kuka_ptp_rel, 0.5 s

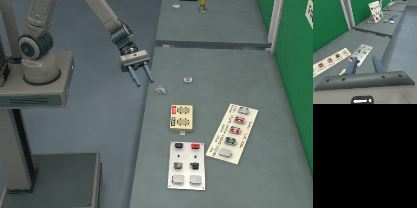R joints 24 18 10 129 -109 47 -38, 509 -276 248, 39 -79 -47, -90 -44 1, 46. Torso joints 524. Camera 493 -1566 1101, 4 80 -60, 100 -5 0

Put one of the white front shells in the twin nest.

PTP_REL {A1 -5.97, A2 6.13, A3 6.88, A4 -1.70, A5 2.31, A6 2.32, A7 0.52}
